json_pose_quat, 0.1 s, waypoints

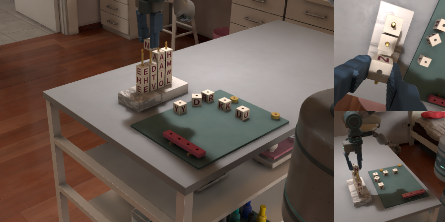R 712 56 194, 0 0 -100, -99 -14 0, 29. Base. Camera -387 827 679, 70 -53 -47, -59 -81 2
{"arm": {"position": [0.712, 0.056, 0.194], "rotation": [0.001, -0.755, 0.656, -0.001], "gripper": 0.029}, "base": [0.000, 0.000, 0.000]}

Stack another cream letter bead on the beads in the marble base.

{"arm": {"position": [0.711, 0.056, 0.147], "rotation": [-0.001, -0.755, 0.656, -0.004], "gripper": 0.025}, "base": [0.000, 0.001, 0.000]}
